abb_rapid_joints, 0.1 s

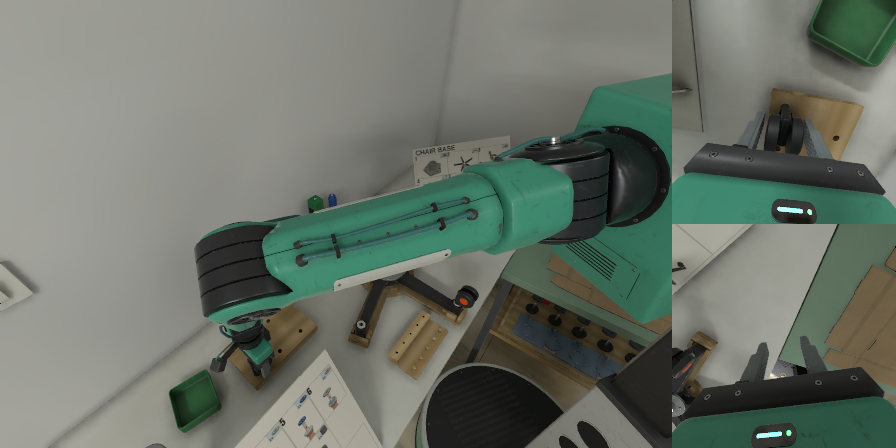R joints 73 48 -107 115 -115 69 101, 452 -206 167, 0 0 -100, -45 -89 1, 47. L joints 64 89 -125 82 97 -32 112, 266 730 60, -3 5 -100, 85 52 0, 55. Torso joints 806. Base. Camera -168 610 852, 74 -19 -65, -30 -95 -5
T_ROB_R: MoveAbsJ [72.9,47.5,-107.2,115.5,-114.7,69.3,101.4], vmax, fine, tool0;
T_ROB_R: g_MoveTo 47.2;
T_ROB_L: MoveAbsJ [64.4,88.9,-124.6,81.6,96.9,-31.5,112.0], vmax, fine, tool0;
T_ROB_L: g_MoveTo 55.4;
Set_torso [805.7];
Set_base [0.0,0.0,0.0];

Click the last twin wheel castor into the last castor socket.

T_ROB_R: MoveAbsJ [72.9,47.5,-107.2,115.4,-114.7,69.3,101.4], vmax, fine, tool0;
T_ROB_L: MoveAbsJ [64.4,88.8,-124.6,81.4,97.2,-31.5,111.8], vmax, fine, tool0;
